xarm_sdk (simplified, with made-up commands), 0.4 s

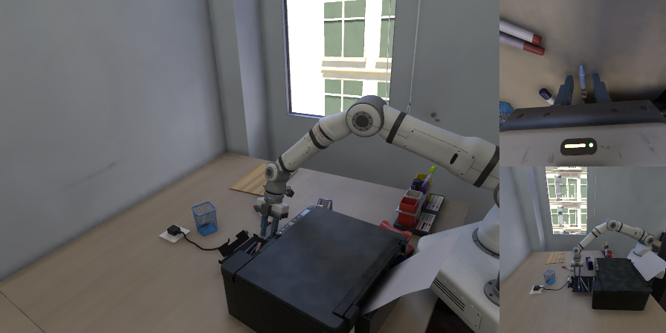R 507 518 16, -19 28 -94, -83 -56 0, 31. Base. Camera -523 786 785, 88 -19 -43, -26 -96 -9
arm.set_servo_cartesian([507.4, 518.5, 15.9, -179.9, 20.1, -55.7])
arm.set_gripper_position(241)
base.move(0.0, 0.0, 0.0)

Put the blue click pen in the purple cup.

arm.set_servo_cartesian([507.5, 518.3, 15.9, -179.9, 20.1, -55.6])
arm.set_gripper_position(56)
